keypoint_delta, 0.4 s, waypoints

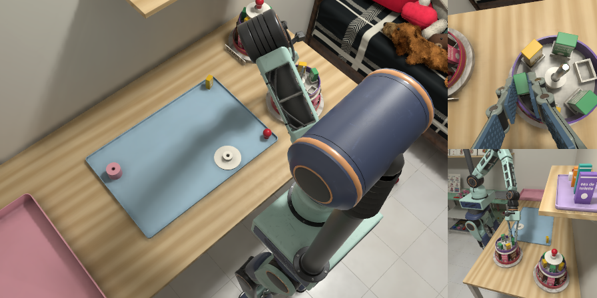R 251 1203 1005, 32 87 38, 77 0 -63, 18. Base. Camera 1374, 2 87 49, 100 -2 0

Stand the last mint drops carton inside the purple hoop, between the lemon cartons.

R500506500503499498496499503
